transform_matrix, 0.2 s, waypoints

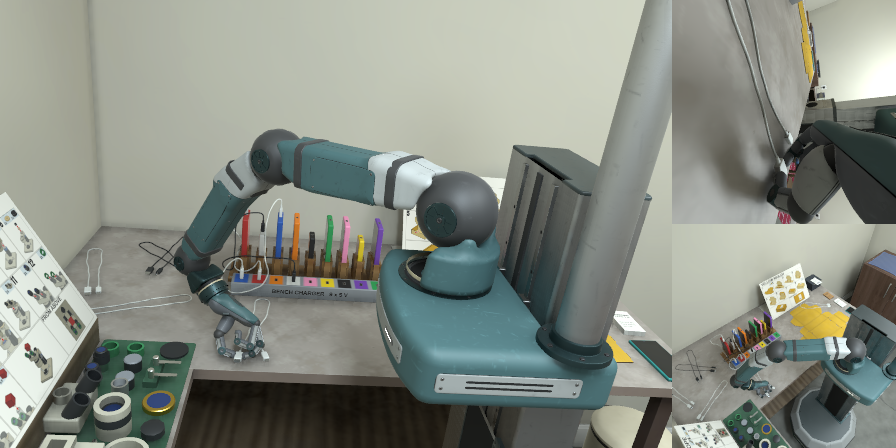R 380 -247 -1, 0 59 -81, -100 6 4, 4, tips 18 33 107, 18 59 109, 6 44 64. Base. Camera 304 740 707, -9 -93 -37, -99 6 10
matrix: -0.072 -0.997 -0.003 0.380 -0.807 0.057 0.588 -0.247 -0.586 0.045 -0.809 -0.001; gripper: 0.004; thumb: 0.018 0.033 0.107; index: 0.018 0.059 0.109; middle: 0.006 0.044 0.064
base: 0.000 0.000 0.000

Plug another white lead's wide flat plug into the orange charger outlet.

matrix: 0.012 -0.997 -0.070 0.378 -0.648 -0.061 0.759 -0.247 -0.761 0.037 -0.647 0.001; gripper: 0.000; thumb: 0.019 0.049 0.098; index: 0.021 0.042 0.098; middle: 0.007 0.044 0.063
